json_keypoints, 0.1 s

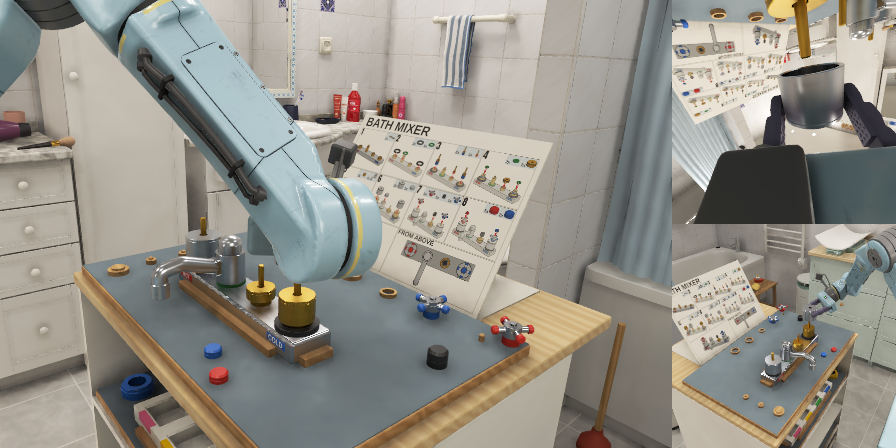R 578 -89 968, 60 71 -38, -77 64 0, 54. Base. Camera 188 -541 1179, 64 70 -30, 75 -66 4
{"arm": {"points": [506.4, -174.0, 1012.9, 606.3, -112.7, 967.6, 549.3, -64.9, 967.8]}, "base": [0.0, 0.0, 0.000]}

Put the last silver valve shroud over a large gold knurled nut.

{"arm": {"points": [506.6, -174.4, 996.7, 602.9, -110.2, 951.3, 553.0, -68.2, 951.7]}, "base": [0.1, 0.0, 0.000]}
